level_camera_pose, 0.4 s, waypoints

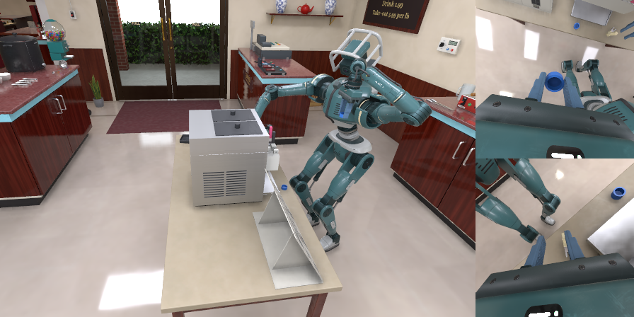R 251 824 1489, 64 72 -25, -38 2 -93, 38. L 492 448 1153, -6 100 0, -15 -1 99, 34. Base. Camera 944, 2 52 86, 100 -3 0
R563706622564572475462502407038 L623612538494600500485499599034 B500500500

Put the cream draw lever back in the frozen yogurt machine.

R561707627554582479438522425038 L623612538494600500485499599000
